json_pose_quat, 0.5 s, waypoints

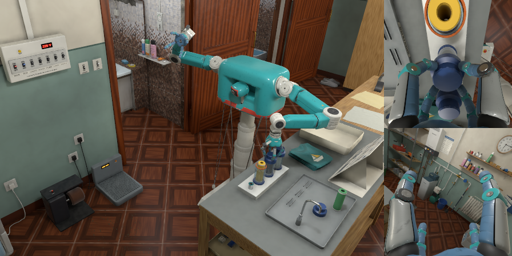R 413 -291 1446, 90 44 -7, 39 -86 -33, 126, tips 0 -73 123, 72 0 123, 0 72 123, -72 0 123. L 349 406 983, -1 -1 -100, 69 -72 0, 52, tips 0 33 123, 33 0 123, 0 -33 123, -33 0 123. Base. Camera 1658 1071 1996, -61 -60 -52, -71 71 2
{"right": {"position": [0.413, -0.291, 1.446], "rotation": [0.263, -0.730, -0.044, -0.629], "gripper": 0.126, "thumb": [0.000, -0.073, 0.123], "index": [0.072, 0.000, 0.123], "middle": [0.000, 0.072, 0.123], "ring": [-0.072, 0.000, 0.123]}, "left": {"position": [0.349, 0.406, 0.983], "rotation": [0.002, 0.928, 0.372, -0.005], "gripper": 0.052, "thumb": [0.000, 0.033, 0.123], "index": [0.033, 0.000, 0.123], "middle": [0.000, -0.033, 0.123], "ring": [-0.033, 0.000, 0.123]}, "base": [0.000, 0.000, 0.000]}

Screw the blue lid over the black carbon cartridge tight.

{"right": {"position": [0.413, -0.292, 1.446]}, "left": {"position": [0.349, 0.406, 0.984], "rotation": [0.002, 0.929, 0.371, -0.005], "gripper": 0.036, "thumb": [0.000, 0.023, 0.122], "index": [0.022, 0.000, 0.121], "middle": [0.000, -0.022, 0.122], "ring": [-0.022, 0.000, 0.122]}}
